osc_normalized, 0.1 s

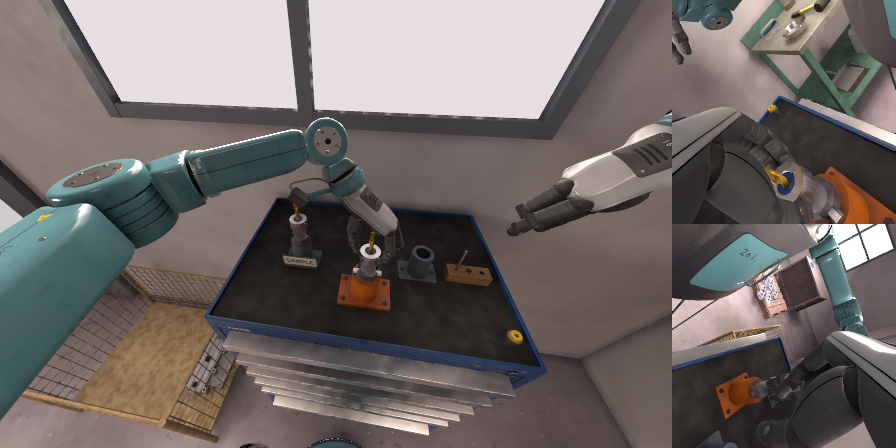R 366 -253 276, 32 15 -94, -28 96 6, 17, tips 15 25 125, 15 69 126, 7 43 74. L 426 -52 145, 0 1 -100, 38 93 0, 35, tips 14 -21 125, 22 -71 126, 4 -72 125. Base. Camera 130 3 480, 75 3 -66, 4 -100 0

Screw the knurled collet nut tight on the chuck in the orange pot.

[0.000, 0.000, 0.000, 0.000, 0.000, 0.000, 0.65, 0.000, 0.000, 0.000, 0.000, 0.000, 0.000, 0.000, 0.000, 0.000, 0.000, 0.004, 0.000, -0.003, -0.003, -0.313, 0.56, 0.000, 0.000, 0.000, 0.000, 0.000, 0.000, 0.000, 0.000, 0.000, 0.000, 0.000, 0.000]
